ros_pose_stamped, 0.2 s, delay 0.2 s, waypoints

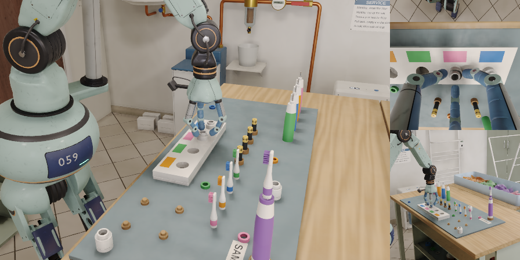R 351 238 61, 0 -2 -100, 17 99 -2, 33, tips 0 -25 146, 22 12 146, -21 12 146. Base. Camera 910 -455 486, -58 69 -43, 76 65 0
pose: {position: {x: 0.3509, y: 0.2383, z: 0.0614}, orientation: {x: -0.086, y: -0.996, z: 0.008, w: 0.001}}
gripper: {position: 0.0334}
thumb: {thumb_x: 0.0000, thumb_y: -0.0250, thumb_z: 0.1463}
index: {index_x: 0.0216, index_y: 0.0124, index_z: 0.1461}
middle: {middle_x: -0.0208, middle_y: 0.0124, middle_z: 0.1462}
base: {forward: 0.0000, left: 0.0000, turn_left: 0.000}

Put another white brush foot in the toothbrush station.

pose: {position: {x: 0.4138, y: 0.2380, z: 0.0946}, orientation: {x: -0.086, y: -0.996, z: 0.008, w: 0.001}}
gripper: {position: 0.0424}
thumb: {thumb_x: 0.0000, thumb_y: -0.0295, thumb_z: 0.1464}
index: {index_x: 0.0249, index_y: 0.0142, index_z: 0.1463}
middle: {middle_x: -0.0246, middle_y: 0.0151, middle_z: 0.1464}
